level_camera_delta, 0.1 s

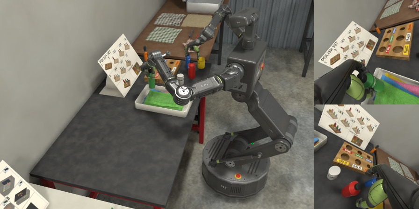R 181 1034 1855, 0 100 1, -81 -1 59, 79, tips 15 1 125, 23 94 127, 6 95 125, -10 40 66, -22 39 59. L -107 1033 1624, 0 100 1, 55 1 -84, 34, tips 16 -18 124, 24 -68 125, 7 -65 125, -10 -43 56, -22 -42 51. Base. Camera 1206, -4 61 79, 100 6 0

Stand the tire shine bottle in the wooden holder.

R495519496500499500497t500501499i500499498m500496500r500500500l501500500 L500500500500500500485t501485497i499508498m500506498r499500500l501501500 B500500500
